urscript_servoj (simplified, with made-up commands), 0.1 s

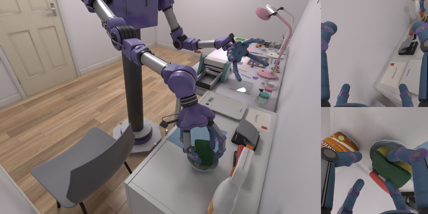R joints 60 5 28 19 -62 -83, 926 -337 896, 57 -5 -82, -7 99 -11, 80, tips 0 -50 179, 50 0 179, 0 50 179, -50 0 178. L joints 16 17 91 90 -45 54, 782 228 1046, 83 -55 -7, -53 -83 17, 195, tips 0 110 179, 110 0 179, 0 -110 179, -110 0 179. Camera 1094 -735 1388, -57 56 -60, 68 73 4
right: servoj([1.0512, 0.0872, 0.4854, 0.3238, -1.0878, -1.4532])
right: rq_move(150)
right: set_thumb([0.000, -0.050, 0.179])
right: set_index([0.050, 0.000, 0.179])
right: set_middle([0.000, 0.050, 0.179])
right: set_ring([-0.050, 0.000, 0.178])
left: servoj([0.2768, 0.2946, 1.5806, 1.5651, -0.7852, 0.9452])
left: rq_move(0)
left: set_thumb([0.000, 0.110, 0.179])
left: set_index([0.110, 0.000, 0.179])
left: set_middle([0.000, -0.110, 0.179])
left: set_ring([-0.110, 0.000, 0.179])

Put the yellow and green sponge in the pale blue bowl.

right: servoj([1.0640, 0.0841, 0.4408, 0.2904, -1.0541, -1.4051])
right: rq_move(131)
right: set_thumb([0.000, -0.061, 0.179])
right: set_index([0.059, 0.003, 0.179])
right: set_middle([0.002, 0.060, 0.179])
right: set_ring([-0.061, 0.000, 0.179])
left: servoj([0.2769, 0.2950, 1.5800, 1.5668, -0.7854, 0.9442])
